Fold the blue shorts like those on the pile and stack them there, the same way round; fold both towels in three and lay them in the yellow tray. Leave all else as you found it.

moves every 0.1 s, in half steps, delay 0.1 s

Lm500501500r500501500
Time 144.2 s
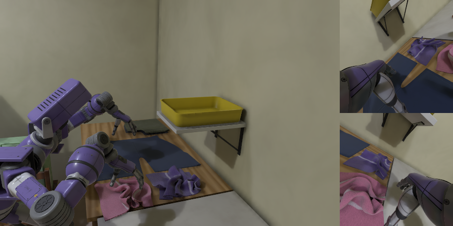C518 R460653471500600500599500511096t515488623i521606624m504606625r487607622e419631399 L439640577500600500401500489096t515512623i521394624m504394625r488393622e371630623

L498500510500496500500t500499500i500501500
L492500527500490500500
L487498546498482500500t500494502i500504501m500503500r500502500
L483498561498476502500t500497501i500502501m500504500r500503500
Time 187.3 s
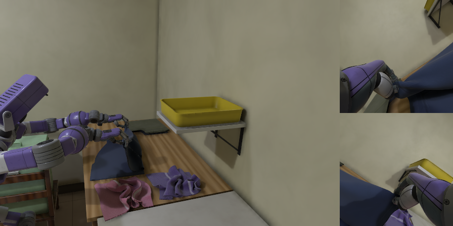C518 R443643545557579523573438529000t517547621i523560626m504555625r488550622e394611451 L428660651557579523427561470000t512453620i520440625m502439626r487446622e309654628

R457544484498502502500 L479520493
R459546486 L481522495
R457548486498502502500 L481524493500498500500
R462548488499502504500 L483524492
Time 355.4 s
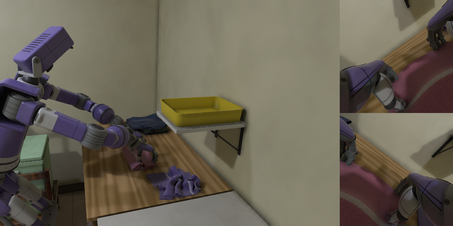C518 R474679570512599505593487535058t515508624i521581625m504581625r487581622e423609491 L455678611513599504407513465057t515491624i521420625m504420625r487419622e361612634

R506502501500500498500i500504500m500503500r501504500 L506500501i500496500
R506500501t501494500i500504500m500504500r500504500 L504500501t500505500i500495500m500496500r500495500
R504502501t501494499i500504500m500504500r500504500 L504502501t500505500m500496500r500496500
R504502501i500504500m500504500r500504500 L505502503t500505500i500496500m500496500r500496500
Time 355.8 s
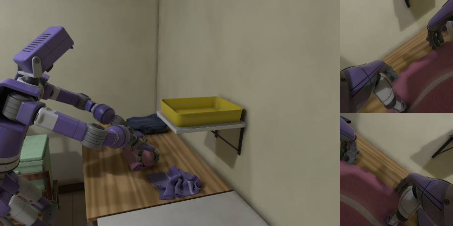C518 R475679571513599505593486535067t515504624i521586625m504586625r488586622e423609492 L456678611513599504407513465066t515496624i521414625m504415625r487414622e362612633

R504502501t500494499i500504500m501504500r500504500 L507500503t500505500i500496500m500496500r500496500
R505500503i500504500m501504500r500504500 Lt500505499i500496500m500496500r500496500
R507502503t500495500i500503500r500503500 L504500501t500506499i500496500m500495500r500496500
R507502503t500494500i500503500m500504500r500503500 L507500503t500506499i500496500r500496499
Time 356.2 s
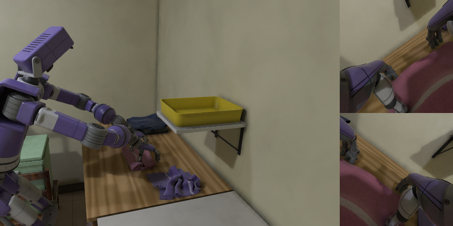C518 R476679571513599505593487535077t515499623i521591625m504591625r488592622e423609493 L457678612513599504407513465077t515501624i521409626m504409625r487408622e363612633

R504500501i500503500r500503500 L507500503m500497500
R504500501t500495500i500504500m500504500r500504500 L506502501t500505500i500497500m500497500r500496500
R506502501 L504500501m500497500
Lt500502500i500498500
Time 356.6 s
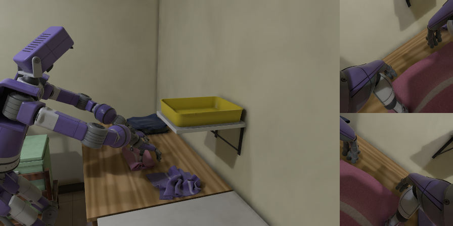C518 R477679572513599505593487535085t515495624i521595626m504595625r488595622e423609493 L458678612513599504407513465085t515506624i521405626m504405625r487404622e363611632

Rt500499500
L500502500t500499500
Rt500501501
Rt500502501 Lt500498501
Lt499497501
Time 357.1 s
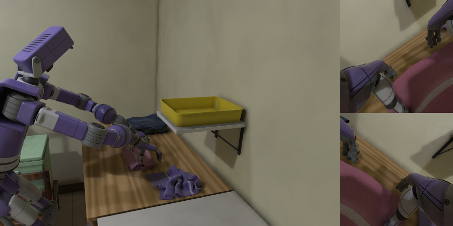C518 R478679572513599505593487535086t515494624i521596626m504596625r488596622e423609494 L458678612513599504407513465087t515506624i521404626m504404625r487403622e363611632

R500498498i500499500m500499500r500499500 L502498500t500496501i500501500m500501500r500502500
R500482498500498500500t500504500 L500484500t500490501i500504500m500503500r500506500
R499464496500496500500i500497500m500497501r500497500 L498464502t500498500i500501500m500502500r500501500
R495452495500492498500 L491442505502502498500t500497500i500502500m500502500r500502500
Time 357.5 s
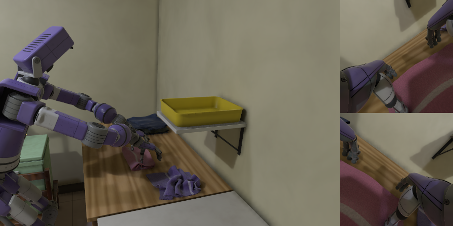C518 R477676571512599505593487535082t515497625i521595626m504595625r488595622e423608493 L458676612513599504407513465079t515500625i521406626m504406625r487407622e363611632

R489450496502486498500t500503500i500497500m500497500r500497500 L481428511t500495500i500504500m500503500r500504500
R481458497500482500500t500503500i500498500r500498500 L465432523502504498500t501479501i500513501m500507500r500506500
R474470500500480500500t500503500i500497500m500497500r500497500 L451438536502506498500t500498500i500503500m500504500r500503500
R466478501500480500500t500503500 L436448546t500500499i500501500e431460555
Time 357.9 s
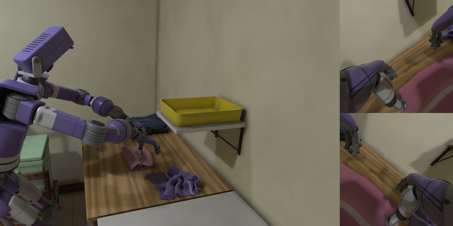C518 R474667571513599506588486545075t515501625i521591625m504592625r488592622e425604487 L453662616515599506407516467062t516489626i521414626m504411625r487411622e359606639

R464486501500482500500t500503500i500497500m500497500r500497500e505486477 L431454551500504500500t500494499i500505500m500504500r500502500e427460549
R464490501500484500500 L429460551500506500500t500504499i500500499m500502500e418462545
R462490504500484500500t500504500i500497500r500497500 L429460551500506498500t500501499m500501500r500503500
R462494504500482502500t500519499i500489500m500494499r500498500 L426462548500504498500t500503499i500499499m500501500
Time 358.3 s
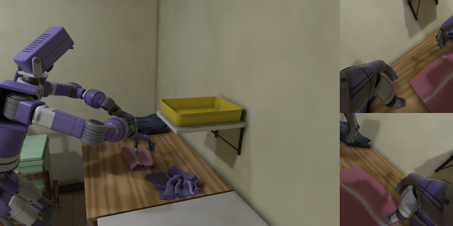C518 R466664571512599508581485557068t515505625i521588625m504588625r488589622e426601481 L437652627516599505406517471063t515492625i521414625m504414625r487413622e339596651

R460496506500480502500t500502500i500497500m500497500r500497500 L426456546500504498500t500498500i500503500m500503500r500502500
R458498506500478500500t500502500i500497500m500497500 L429452539500508498500t500495500i500504500m500502500r500503500
R456500507500474500500t500494500i500503500r500498500 L428446535502510498500t500485499i500509500m500505499r500504500
R455500511500472500500 L428444531502510498500t500499500i500501500m500501500
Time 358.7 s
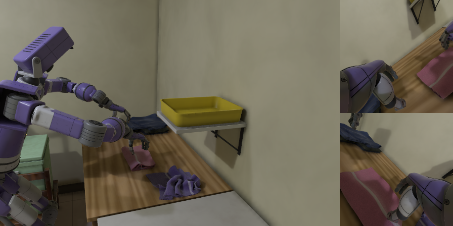C518 R459663572511599510572485567058t515511625i521583626m504585625r488586622e426601479 L424643635518598505405519475057t515489624i521417625m504416625r487416622e325590655

R455502513500472500500t500500499i499500500m500498500r500498500 L428444529499510496500t500488499i500508500m500505500r500504500
R454502515500472500500t500505500i500496500r500498500e504486499 L427442527499510496500t500504500i500500501m500503500
R452502517500470502500t500501500i500498500e505484503 L427440525499510496500t500501500i500502500m500502500
R452500519500470502500t500507500i500497500m500498500r500498500 L428442521501510496500m500502500r500502500
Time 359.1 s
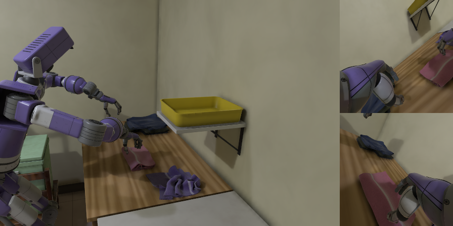C518 R449663575509599512557485581055t515512624i521582626m504583625r488584622e426599477 L409631641522598504404522482045t515481624i521423626m504420625r487420622e305582655

R451502522500472500500t500513498i500494499m500495499r500497500 L428442519501508496500t500500501i500502500r500503500
R455502521500476500500t500502500i500498500m500499500r500498500 L436448516499508496500t500497500i500503500m500501500
R462502518498478500500t500496500i500501500m500499500r500498500 L445456512500508498500t501487499i500507499m500502500r500502500
R472502514500484500500 L459466508500506498500t500498500i500501500m500500501e456492476
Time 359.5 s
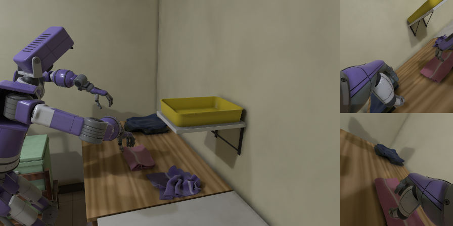C518 R439664580506599513541486590045t515519624i521578625m504580625r488582622e427598479 L395619645525597503404525488044t515482624i521425625m504422625r487423622e287575649

R479502511500488500500 L472476504500504498500t499502500i500498500m500502500
L486488502
hold
Lt500501500m500501500
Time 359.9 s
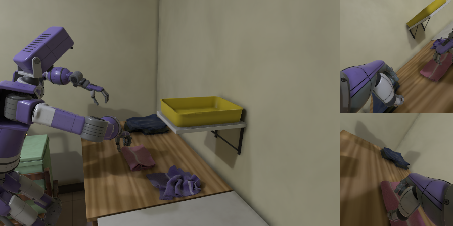C518 R436664581505599513534486593051t515514624i521580625m504580625r488581622e427597481 L390615646526596503404527491042t515481624i521424625m504424625r487423622e279574645

R500500500
hold
B502496500
B506490501
B512483501
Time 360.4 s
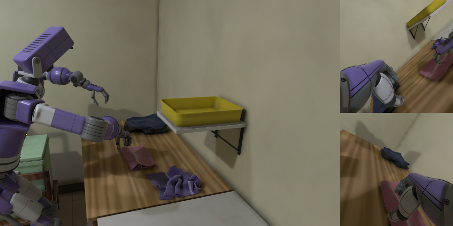C518 R436664581505599513534486593051t515514624i521580625m504580625r488581622e427597480 L390615646526596503404527491043t515482624i521424625m504424625r487423622e280574645

L504500497 B517476502
B520471502
B522467502
B524465502
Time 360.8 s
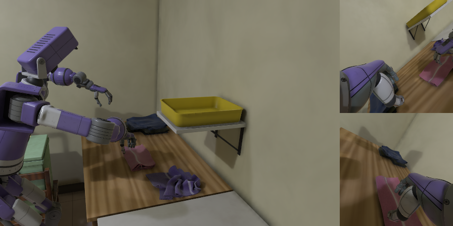C518 R444664576505599513534486593051t515514624i521580625m504580625r488581622e436597475 L398615640526596503404526490043t515482624i521424625m504424625r487423622e288574639

B524465503
B523466503
B521469502
B518473501
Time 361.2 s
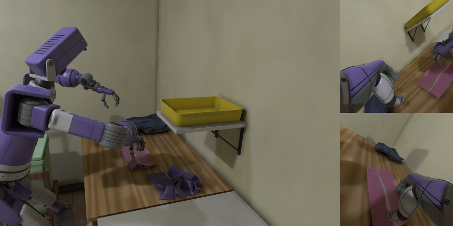C518 R459664566505599513533486593051t515514624i521580625m504580625r488581622e451597465 L412615630526596503404526489043t515482624i521424625m504424625r487423622e301574628

B514479501
B510486501
B505493501
hold
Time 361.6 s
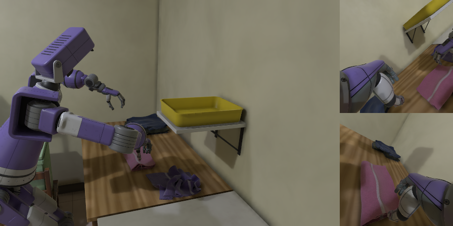C518 R468664560505599513533486593051t515514624i521580625m504580625r488581622e460597459 L421615623526596503404526489043t515482624i521424625m504424625r487423622e310574621

hold
hold
hold
hold
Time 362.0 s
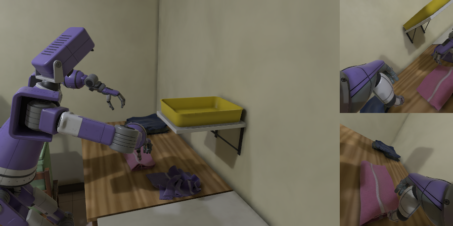C518 R468664560505599513532486594051t515514624i521580625m504580625r488581622e461597459 L421615623526596503404526489043t515482624i521424625m504424625r487423622e310574621

hold
hold
R500500500500492500500
R500502502500484500500
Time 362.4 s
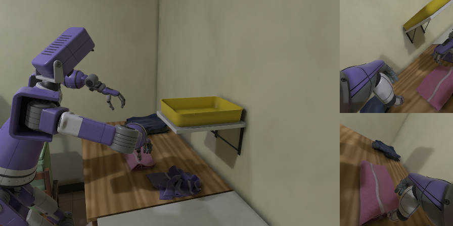C518 R468664560505599513532486594051t515514624i521580625m504580625r488581622e461597459 L421615623526596503404526489043t515482624i521424625m504424625r487423622e310574621

R501502504500478500500
R501504504500474500500
R500506502500468502500
R502508502502466502500e507448533
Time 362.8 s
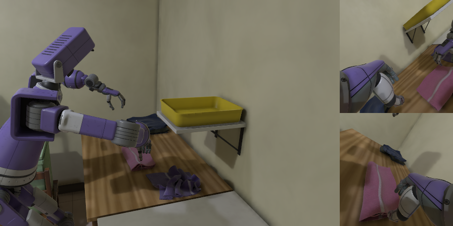C518 R468665560503599514515486598051t515514624i521580625m504580625r488581622e462592461 L421615623526596503404526489043t515482624i521424625m504424625r487423622e310574621

R507506503502470500500e502478524
R507510505500472498500
R503512506500470500500
R502518502502468502500
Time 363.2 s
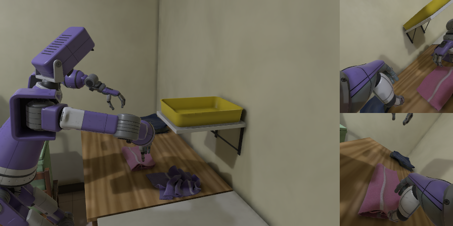C518 R469667561500599514494486599051t515514624i521580625m504580625r488581622e462587465 L421615623526596503404526489043t515482624i521424625m504424625r487423622e310573621

R503522504502464500500
R503532504500464500500
R503536504500470500500
R502542502502480500500
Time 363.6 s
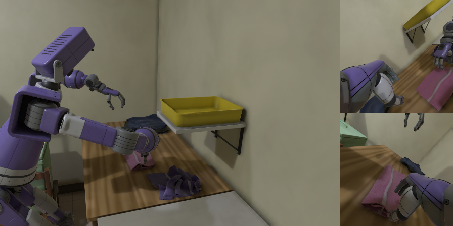C518 R469672562495599514470485594051t515513624i521580625m504580625r488581622e459602467 L421615623526596503404526489043t515482624i521424625m504424625r487423622e310573621

R500536502502490498500
R500530500500496498500e496514513
R502518500
hold
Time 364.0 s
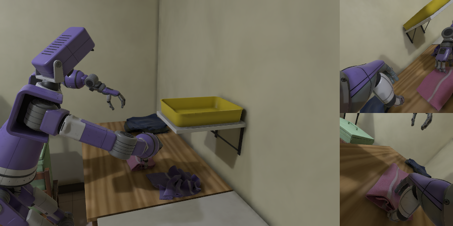C518 R469679562494599515464484592051t515513624i521580625m504580625r488581622e457608471 L421615623526596503404526489043t515482624i521424625m504424625r487423622e310573621

R500500500
hold
hold
R500502500
R500504500
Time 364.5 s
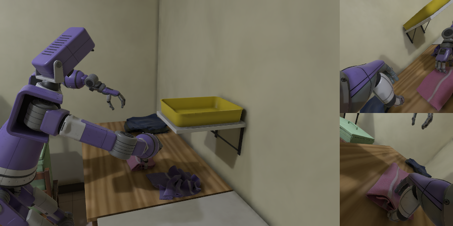C518 R469679562495599515464484592051t515513624i521580625m504580625r488581622e457608471 L421615623526596503404526489043t515482624i521424625m504424625r487423622e310574621

R500506502
R500508502
R498508500
R498508500
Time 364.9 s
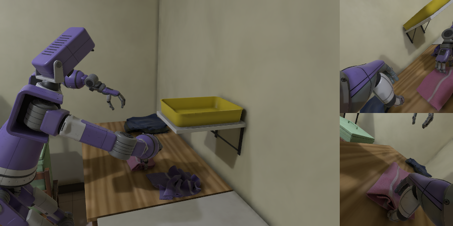C518 R469681562495599515464484592051t515513624i521580625m504580625r488581622e456609472 L421615623526596503404526489043t515482624i521424625m504424625r487423622e310574621

R500506500
R500506500
hold
Rt499500500m499501501
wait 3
Rt499500501
hold
Rm500501500
Ri501500500
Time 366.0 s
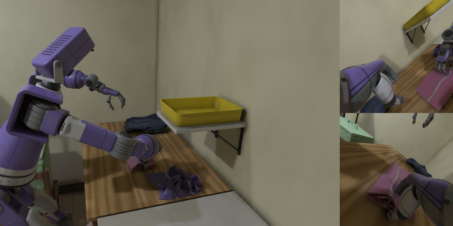C518 R469681562495599515464485592051t515514625i521580625m504580626r488581622e456609472 L421615623526596503404526489043t515482624i521424625m504424625r487423622e310574621

Rt500503500i500498500m500499500r500495500
R500506502503498504500t500512498i500493499m500496499r500494500
Rt501524495i500487498m500492498
R498506502505500503500t503538488i499478495m500487497r500496500
R498504502t504537485i499476494m500485497r500495500
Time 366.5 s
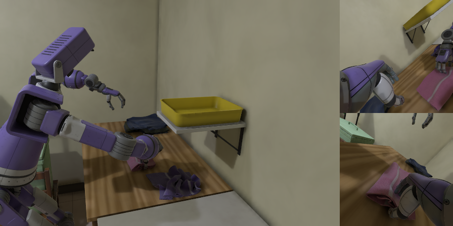C518 R469681563493599515463483591036t516524623i521575625m504577624r488575622e456610473 L421615623526596503404526489043t515482624i521424625m504424625r487423622e310574621

R498504502504500501500t502520492i500483496r500492500
R498504502504500501500t501509497i500489498m500494499r500495500
R500506502504500501500t499496503i500496500m500500501r500499500
R498506502504500501500t498484505i500503501m500503502r500502500
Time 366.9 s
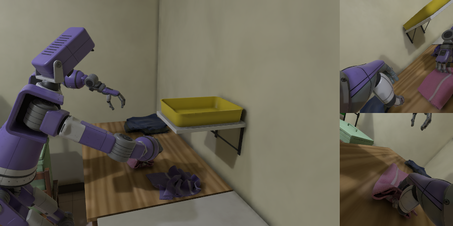C518 R469681563492598519464480591005t518545618i521564624m504565623r488568622e455612472 L421615623526596503404526489043t515482624i521424625m504424625r487423622e310574621

R498506502504500501500t498480505i500506501m500504502
R498506502505500503500t498483504i501505502m500502502r500499500
R498504502505500503500t499491502m500502502
R498506502506500501500t499496502i500501501r500496500
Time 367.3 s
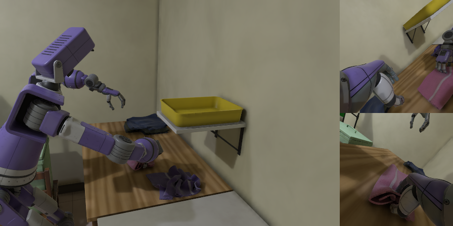C518 R468681564491597522464476590024t516529623i521568625m504567624r488570622e454614472 L421615623526596503404526489043t515482624i521424625m504424625r487423622e310574621

R498508500507500503500t501513497i499493498m500497499r500495500
R498508500507500503500t502525492i499486496m500493497
R498508502509500505500t504537483i499479492m501489495r500497500
R500502502511500504500t504533482i500479492m501489496r500498500
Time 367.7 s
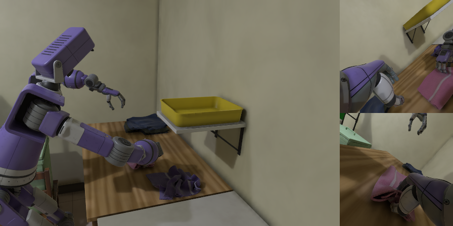C518 R468681565489596527464471589008t517540621i520563624m504564624r488564622e453617471 L421615623526596503404526489043t515482624i521424625m504424625r487423622e310574621

R500504500513500504500i500479492m501490497r500498500
R500506500511500504500m500490497r500498500
R498508502509500505500t503528484i498478491m500489496r500497500
Rt503529483i497477491m500488496r500497500
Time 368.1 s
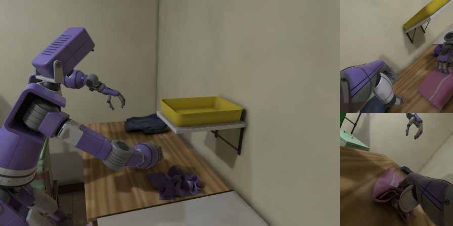C518 R468681565486593534465463586004t518543620i522563624m505562624r488562622e451619470 L421615623526596503404526489043t515482624i521424625m504424625r487423622e310574621

hold
Rt504530482i500475490m500488495r500498500
Rm501488495r500498500
R500506502t506531482
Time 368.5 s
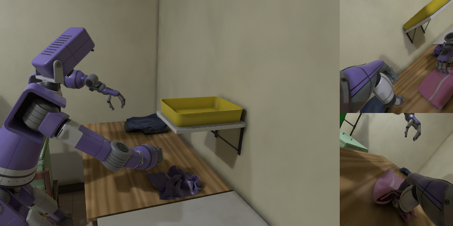C518 R468682565485592536466461585003t515543620i516562624m503561624r488559622e451621471 L421615623526596503404526489043t515482624i521424625m504424625r487423622e310574621

Rm501488495r500498500
Ri503475490m501487495
hold
Rt505532481
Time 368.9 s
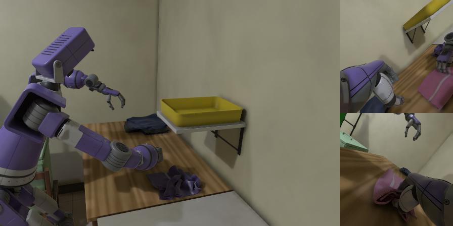C518 R468682566485592536466461585002t518543621i526560625m504561625r488557622e451621471 L421615623526596503404526489043t515482624i521424625m504424625r487423622e310574621

Rm501486494r500498500
Rt502533480
hold
Rr500498499
R496500501
R496488501500502500500
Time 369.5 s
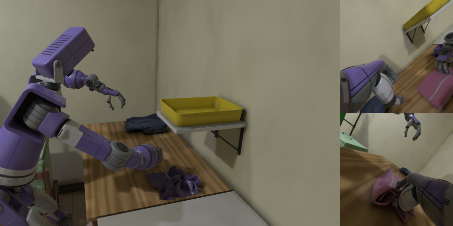C518 R468681566485592536466461585001t519543621i528559625m505560625r488556622e451621471 L421615623526596503404526489043t515482624i521424625m504424625r487423622e310574621

R494470503m500486494
R493456507500504498500t502533480i491477490
R488446512498504498500m500486494
R485440519498506500500t502534479r500499500
